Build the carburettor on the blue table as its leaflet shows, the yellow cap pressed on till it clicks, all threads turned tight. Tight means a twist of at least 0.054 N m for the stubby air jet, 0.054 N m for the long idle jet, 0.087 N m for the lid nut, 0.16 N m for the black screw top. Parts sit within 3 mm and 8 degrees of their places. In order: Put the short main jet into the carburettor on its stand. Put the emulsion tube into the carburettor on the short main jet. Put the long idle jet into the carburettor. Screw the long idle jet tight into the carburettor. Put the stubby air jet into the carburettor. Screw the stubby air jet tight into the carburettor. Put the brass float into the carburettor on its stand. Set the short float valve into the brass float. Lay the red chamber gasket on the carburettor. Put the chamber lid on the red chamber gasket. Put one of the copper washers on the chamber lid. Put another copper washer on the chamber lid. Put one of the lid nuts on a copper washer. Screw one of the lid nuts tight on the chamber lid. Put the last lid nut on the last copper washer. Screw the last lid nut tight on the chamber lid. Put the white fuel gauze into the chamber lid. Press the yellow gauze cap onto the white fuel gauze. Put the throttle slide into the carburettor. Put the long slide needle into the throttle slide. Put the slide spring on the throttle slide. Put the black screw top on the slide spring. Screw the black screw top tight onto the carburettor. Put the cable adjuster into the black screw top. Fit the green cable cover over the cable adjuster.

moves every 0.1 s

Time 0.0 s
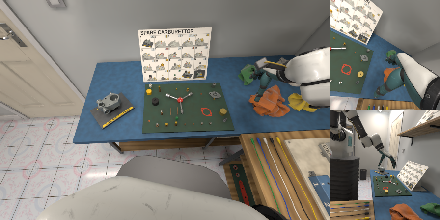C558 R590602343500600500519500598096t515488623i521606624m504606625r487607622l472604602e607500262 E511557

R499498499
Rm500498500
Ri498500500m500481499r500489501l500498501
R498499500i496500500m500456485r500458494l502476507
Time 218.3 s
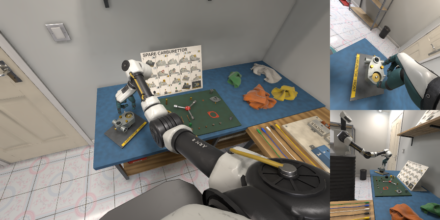C550 R453636370496600496410495456046t515506626i520593627m506542592r490540566l478539559e504596313 E474549

Ri495512497m501500485
Rt500492498i498505498m500500495
Rt500495499m500501496
R501498499500501500500t500506500i499495501
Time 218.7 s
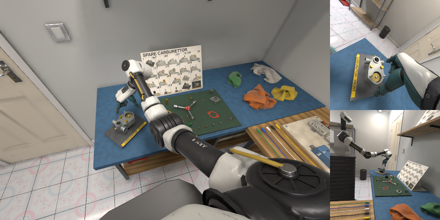C550 R453636370496600496410495456067t515490624i516602625m506543576r490540566l478539559e504596313 E474549

R509498500500506500500t500514500i499488501
R520499501500512500500t500514501
R536500503500521499500i500494499
R549500505500528499500i500494491
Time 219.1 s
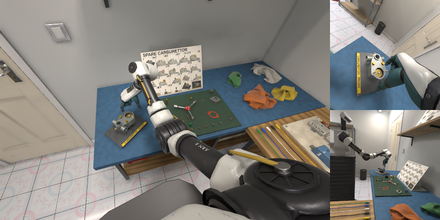C550 R461636371496600497404495472047t515504626i515590626m506544575r490540566l478539559e510604310 E474549

R557500506501533499500t500500497i500493488
R560501507501535499500t500504494i500496492
R559501507500535500500t500505492i500499495
R559501507500535500500
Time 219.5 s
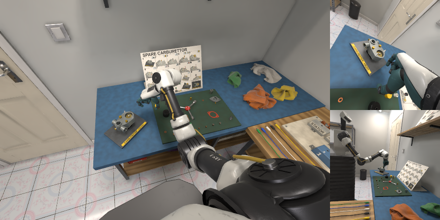C550 R484637374496600499402496519040t515508620i515583616m506544575r490540566l478539559e531617302 E474549

R559500506500536499500t500503493
R560500506500536499500t500503499i500497499m500500499r500500499
R559500507499535499500t500501498i500499500m500500499r500500501
R559500507499535499500t500500498i500501500m501500500
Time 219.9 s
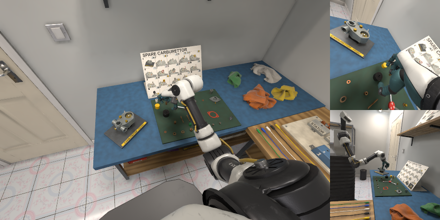C550 R508637378497600501424497564036t515511615i515581614m506544574r490540565l478539559e554621295 E474549

R559500507500536499500i500502500m500500501r500500501
R560500507500536499500i500501500
R559500507500536499500
R560501508499536499500
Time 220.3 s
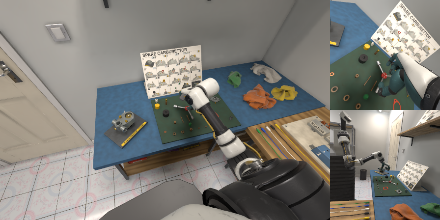C550 R533638381498600502464498593037t515511613i515583614m506544575r490540566l478539559e574617289 E474549

R559501508499536499500
R559501508499536499500
R559501507499536499500
R559504507499536499500
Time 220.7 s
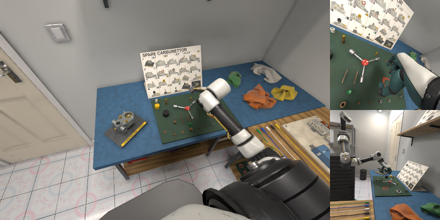C550 R557639385499600501514499599037t515511613i515583614m506544575r490540566l478539559e586610288 E474549

R555515507499533500500
R549529506500530500500
R534540504500521499500
R519544502500512499500
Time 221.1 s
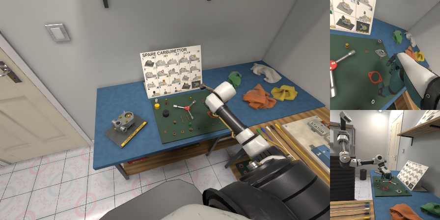C550 R577649388500600501552500585037t515511613i515583614m506544575r490540566l478539559e587610288 E474549

R506534500500505499500
R500523499500502500500
R499514499
R499512499
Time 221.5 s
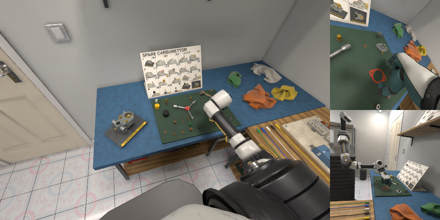C550 R579660388500600500556500583037t515511613i515583614m506544575r490540566l478539559e581614287 E474549

R499507499
hold
hold
hold
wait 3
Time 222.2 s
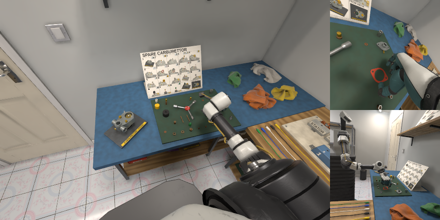C550 R579663388500600500556500583037t515511613i515583614m506544575r490540566l478539559e580615287 E474549

R499505499t500502500i500498500m500500499r500500499
R498511499t500505499i501495499m500500497r500500497l501500498
R498513499t500502500i500498500m500500499r500500499l501500500
R498510499t500504500i501497500m500500498r500500499l500500499
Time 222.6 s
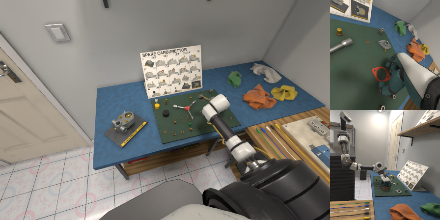C550 R579667388500600500556500583032t515514612i515579613m506544573r490540565l479539558e578616287 E474549

R499508499t500503499i500498499m500500497r500500497l500500498
R500505499t500503499i500497499
R500504499t500497499i500503498m500500503r500500502l500500502
Rt500497499m500500504r500500502l500500502
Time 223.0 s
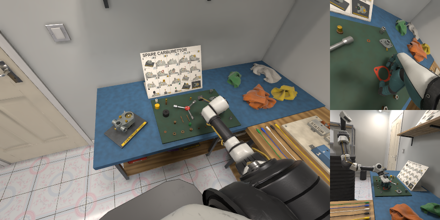C549 R579669388500600501556499583031t515515611i515579612m506544571r490540563l479539557e577617287 E474549

Rt500496499i500504499
Rt500496500i499503500r500500501l500500501
hold
Ri499503501
Rt500497501i499503501
R499502498t500501500i500499500
Rt501505499i501495499m500500498r500500498l501500498
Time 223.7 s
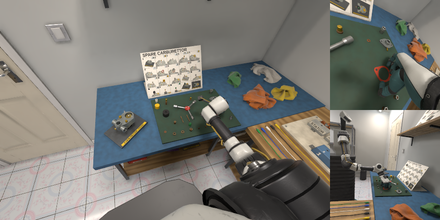C550 R579669388500600501556499583034t515513610i515581611m506544574r490540566l478539559e577617287 E474549

R499503499m500500497r500500497
Rm500500497l501500497
Rt500504500i500497499m500500497r500500497
Rm500500497r500500497l500500498
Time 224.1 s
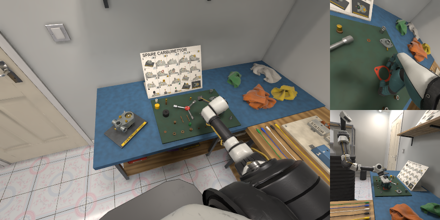C550 R579669388500600501556499583028t515516608i516576609m506544570r490540562l479539556e577617287 E474549

Rt500503499m500500497l500500498
Rm500500497r500500497l500500498
Ri500498499m500500497l500501498
R500500499m500500497r500501498
R500496498l500501498
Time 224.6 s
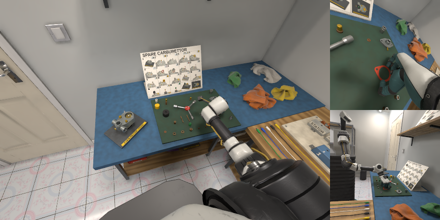C550 R579670388500600501556500583028t515516608i516576609m506544566r491541559l479540553e577617287 E474549

R499491498t501505498i501496498m500501498
R499484499r499501499l500501499
R498477500
R495464499500497500500t500504499r499501499
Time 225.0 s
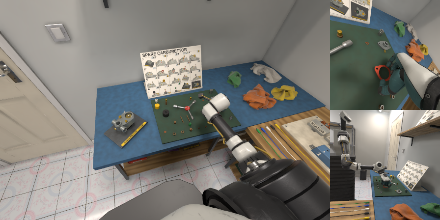C550 R578663388500600501556500583028t516517607i516577608m506545564r490542558l478541552e579616287 E474549

R488452497500493500500
R475446495500485499500
R462451493499477500500
R451466491499469500500
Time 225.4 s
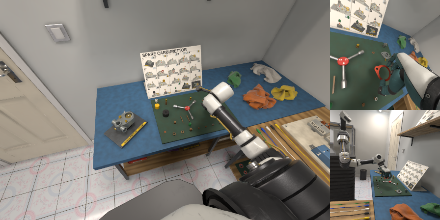C550 R568644386500600501535499594029t516517607i516577608m506545564r490542557l478541552e587610287 E474549

R444479490499464500500
R440491490500463500500
R440496490500463501500
R441499490500463501500
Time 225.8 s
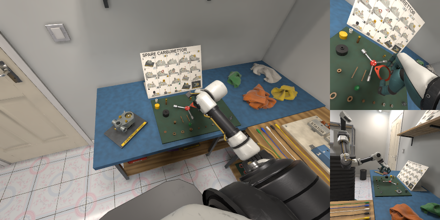C550 R544640382501600500484500599029t516517607i516577608m506545564r490542557l478541552e582614287 E474549

R441498490500463501500
R440498490500463500500
R440498490500462500500
R441499490500463501500
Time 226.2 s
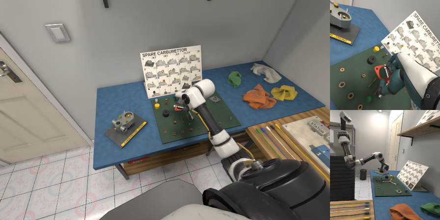C550 R521640378501600500436500577029t516517607i516577608m506545564r490542557l478541552e566620290 E474549

R441499490500463501500
R441499490500463500500
R442498490500463500500
R444498490500465500500
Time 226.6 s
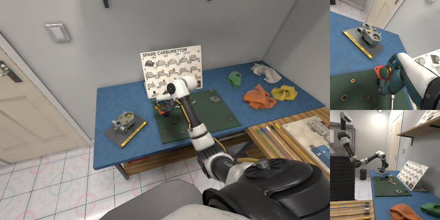C550 R497641374500600500406500535029t516517607i516577608m506545564r490542557l478541552e545621297 E474549

R449498490500468500500
R461498492500475500500
R475498494500484500500
R489498496500492501500
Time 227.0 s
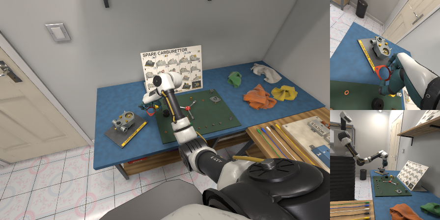C550 R484641371501600500400501505029t516517607i516577608m506545564r490542557l478541552e529618301 E474549

R496498498
hold
hold
hold
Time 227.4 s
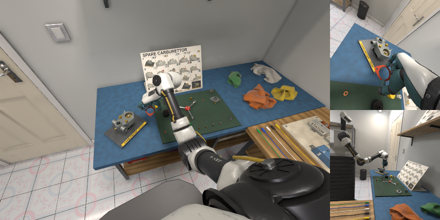C550 R483641371500600500400500504029t516517607i516577608m506545564r490542557l478541552e528617302 E474549

B500497503
B501487511
B502474523
R504499501500500500500 B503464533
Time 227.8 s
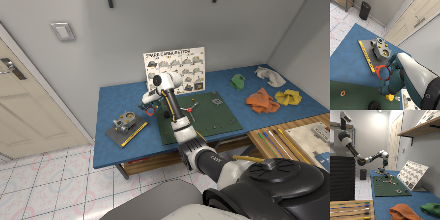C549 R484640372500600500400500504029t516517607i516577608m506545564r490542557l478541552e530617302 E474549

B503457539
B503456540
Rt499504499 B503461536
B503470528
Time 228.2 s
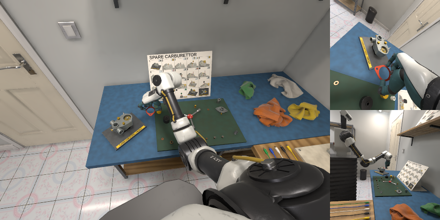C550 R482641371500600500400500504029t516517607i516577608m506545564r490542557l478541552e526617300 E474549

B501483516
hold
hold
hold
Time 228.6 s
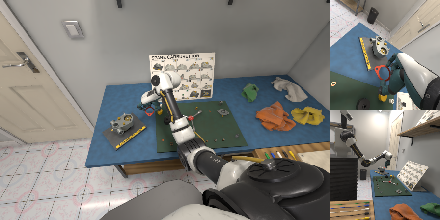C550 R482640370500600500400500504029t515517607i516577608m506545564r490542557l478541552e528617301 E474549

hold
hold
hold
hold
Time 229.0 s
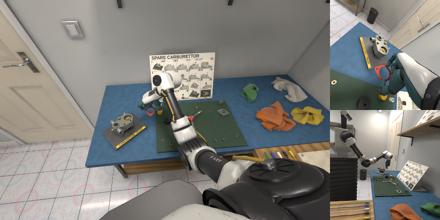C550 R483641371500600500400500504029t515517607i516577608m506545564r490542557l478541552e528617301 E474549

hold
hold
hold
R492498498500495500500
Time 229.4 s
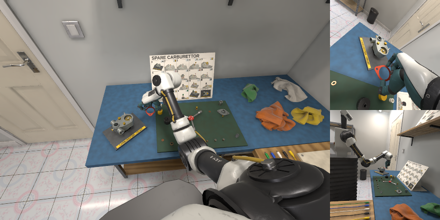C550 R483641371500600500400500503029t515517607i516577608m506545564r490542557l478541552e529617302 E474549

R483498496500489500500
R469498494500481500500
R460498492501476500500
R453498491501471500500
